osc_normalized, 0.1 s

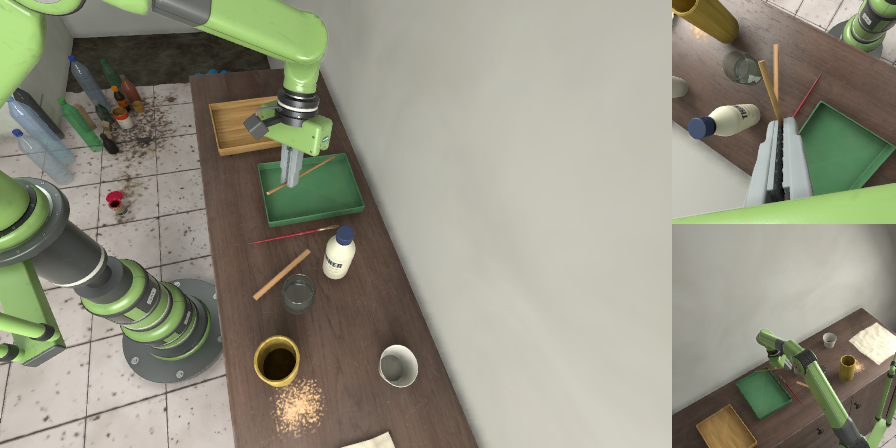R 411 -230 195, -30 -24 -92, -38 92 -12, 3. Camera 222 -518 666, 39 32 -86, 78 -62 12

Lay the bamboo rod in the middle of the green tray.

[0.051, 0.068, -0.106, 0.054, -0.089, -0.035, 1.00]
